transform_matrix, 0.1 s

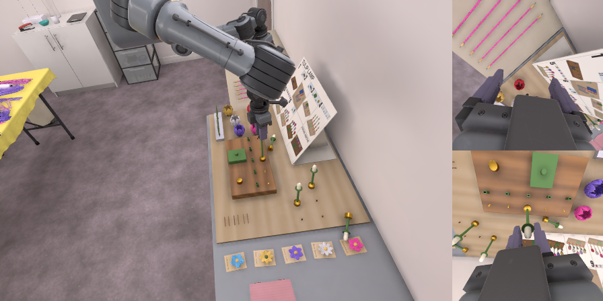R 320 -163 196, 0 0 -100, -25 97 0, 27. L 424 280 263, 17 1 -99, 61 -78 10, 94. Base. Camera 214 -925 928, -4 69 -72, 99 -8 -13
right matrix: -0.968 -0.252 0.003 0.320 -0.252 0.968 -0.001 -0.163 -0.003 -0.002 -1.000 0.196; gripper: 0.027
left matrix: 0.770 0.614 0.171 0.424 0.622 -0.783 0.012 0.280 0.141 0.097 -0.985 0.263; gripper: 0.094
base: 0.000 0.000 0.000

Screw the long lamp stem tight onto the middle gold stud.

right matrix: -0.942 -0.335 0.003 0.320 -0.335 0.942 -0.001 -0.163 -0.003 -0.002 -1.000 0.196; gripper: 0.000
left matrix: 0.770 0.615 0.171 0.423 0.622 -0.783 0.012 0.281 0.141 0.097 -0.985 0.263
